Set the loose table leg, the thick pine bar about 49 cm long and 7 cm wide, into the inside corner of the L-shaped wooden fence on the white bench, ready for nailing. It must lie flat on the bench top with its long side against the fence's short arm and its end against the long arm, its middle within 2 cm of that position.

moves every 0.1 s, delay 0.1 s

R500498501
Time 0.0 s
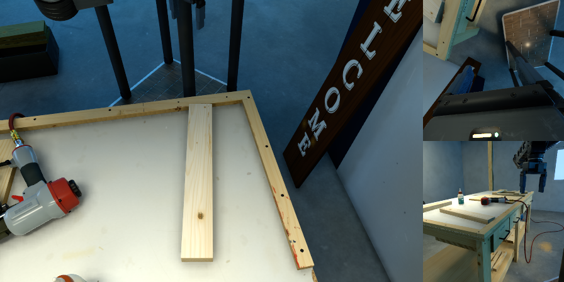C553 R484644483501600497421502561094e409596436

Re498508505
R500499502e496520512
Re495528518
R500499502e496530521
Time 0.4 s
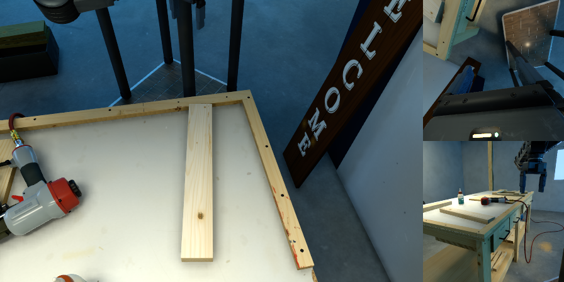C553 R484644483501600498421502561094e408599439

Re496529522
Re497527523
R500498502e498523521
Re500513513
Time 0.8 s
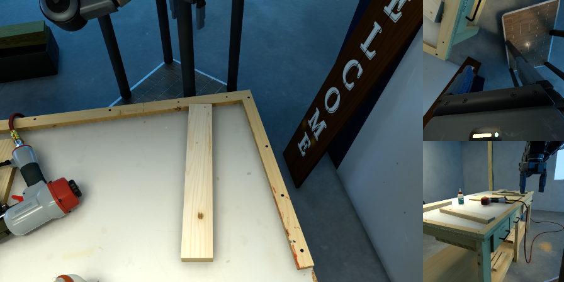C553 R484644483501600498421502561094e406611448

hold
hold
R501500494498498500500e500489489
R501502484496495501500e500476477
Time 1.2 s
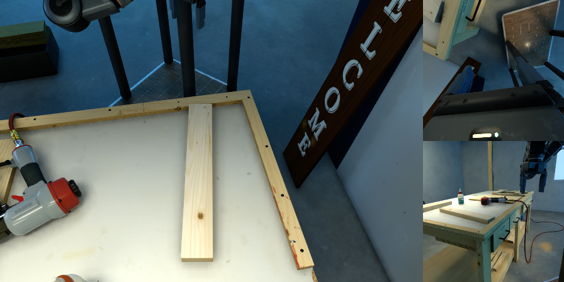C553 R484644483501600497421502561094e406615451

R501505472494491503500e500462468
R502507466492488504500e502453465
R502509462490487503500e503454469
R502510462490486503500e501468480
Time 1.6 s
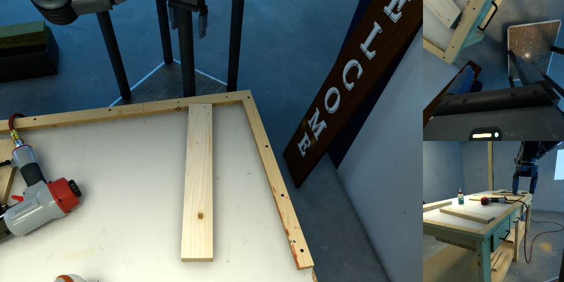C553 R485647470498599487413504549094e407601439

R503510463491486504500e499485491
R503510464490486504500e497496498
R503512464490486503500e497496497
R503513463490486503500e496496497
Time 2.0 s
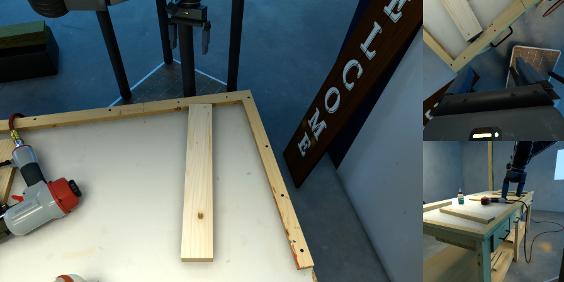C553 R486652454497596473404505529094e407592434

R503515460490486504500e497494496
R504516459490487504500e497494497
R504517457491488503500e496497498
R504516458492490502500
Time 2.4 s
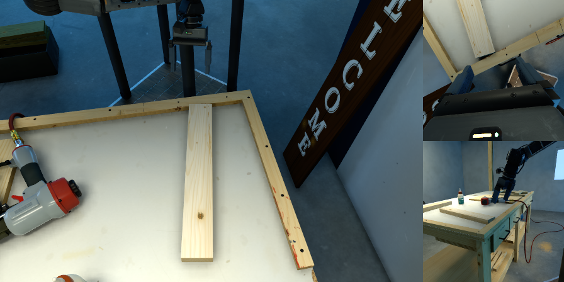C553 R488659437498591459400502509094e405590432

R503515463494493501500
R503512470496495501500
R502508479
R501504486
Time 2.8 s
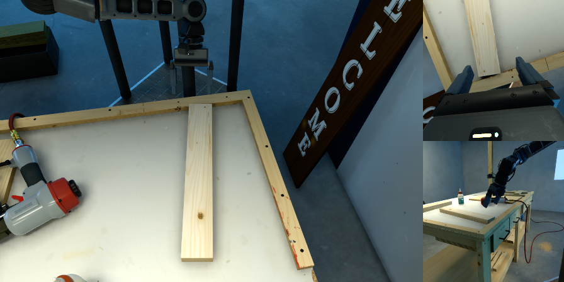C553 R489666422500588453400500500094e405589432

R500500494
R500499499
R500498501
hold
hold
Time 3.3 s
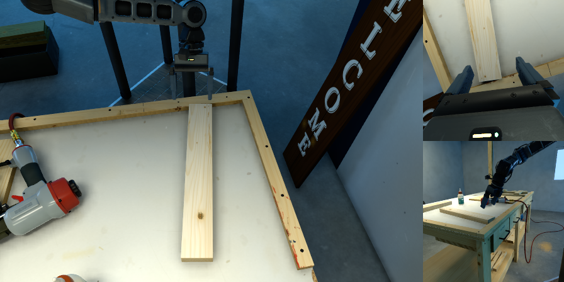C553 R490667419500588453400500500094e405588432

hold
R500497502
R500496503
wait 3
Re497505502
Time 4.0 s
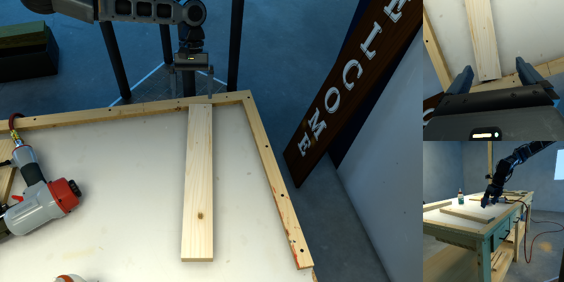C553 R490666420500588453400500500094e405588432

Re493517508
R500499502e490528514
Re490532518
Re492532520
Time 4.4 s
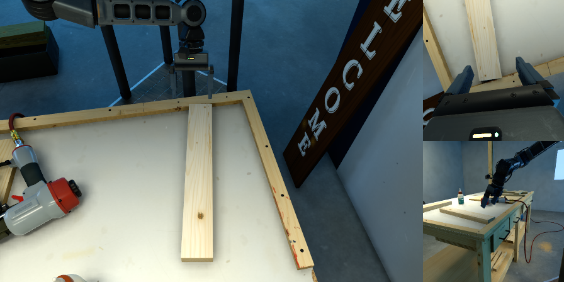C553 R490666420500588453400500500094e403594435

R500498501e493531521
Re495530522
R501498501e496529523
Re498527524
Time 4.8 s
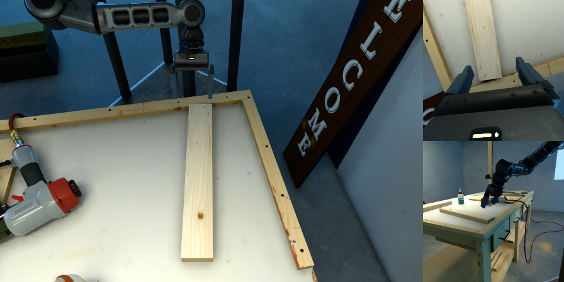C553 R490666420500588453400500500094e400607443

Re499518517
hold
hold
R505503500e504494495
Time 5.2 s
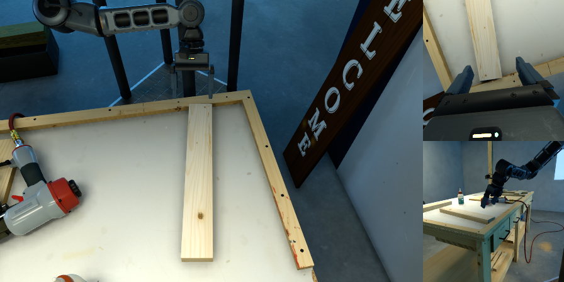C553 R490666419500588453400500500094e400615450

R510510498e509488489
R512520494500499500500e513483486
R511527491e514483487
R506528490e512485490
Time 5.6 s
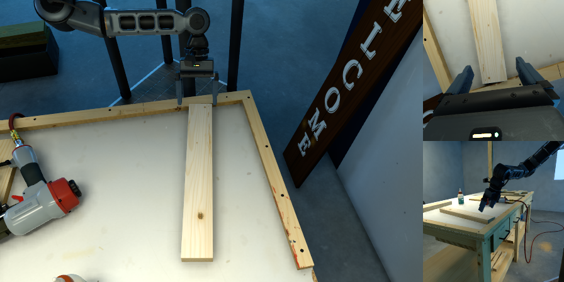C553 R493671418500588453400500499094e403611447

R502524492500500499467e509488492
R500517494e506491494
R500511496e505494496
hold
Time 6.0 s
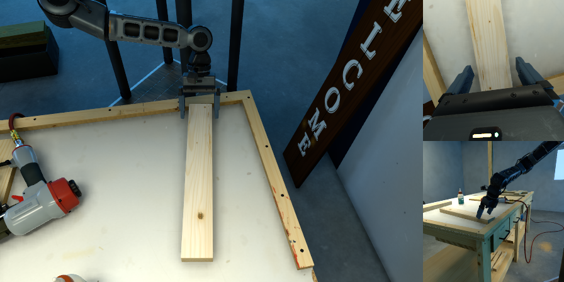C553 R495683414501588453400500499089e408606443

R500500501
hold
hold
hold
R501498500503497500500e501491493
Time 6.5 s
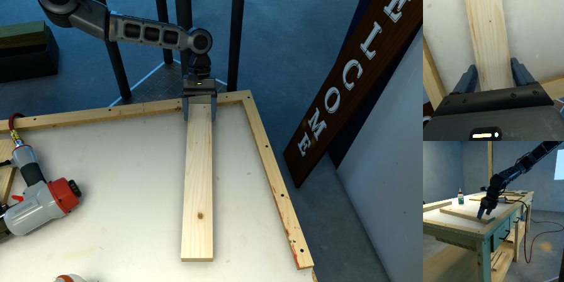C553 R495683413501588453400501499074e408605443

R503497498505493501500e502483488
R507496498508489501500
R510495500509487500500
R509495501508489500500
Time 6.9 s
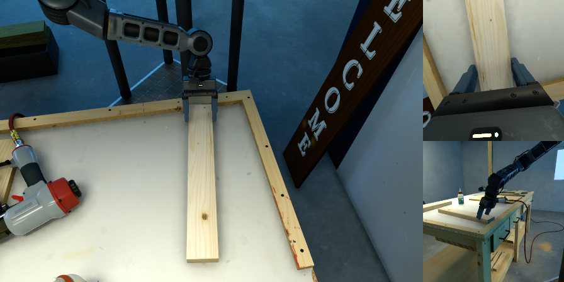C553 R496683413503591459400500493075e409600440

R507497502506492501500
R505497502
R502497501501498500500
hold
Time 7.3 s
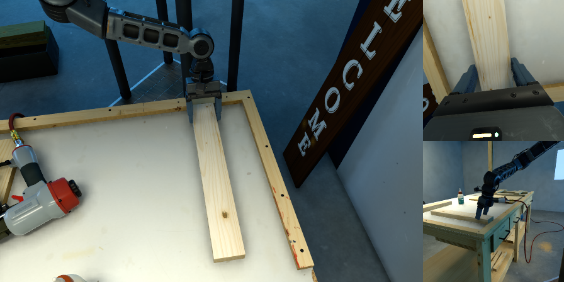C553 R499683413505594467401500484075e411598439

hold
hold
R501497502e496509506
Re494521513
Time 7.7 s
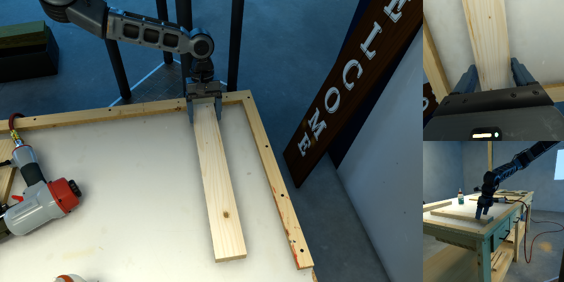C553 R499683413505594468401500483074e411598438

Re493528519
Re494529521
R501497502e497526522
Re499525523
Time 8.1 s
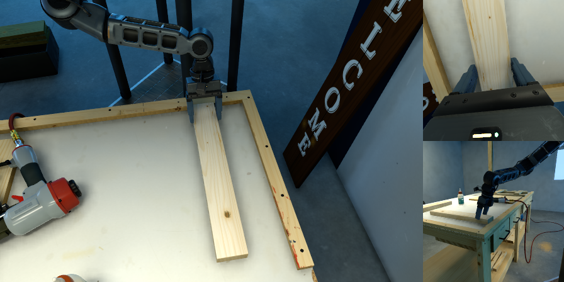C553 R499683413506594468402500483074e409608445

Re501524524
Re502522524
Re502516519
hold
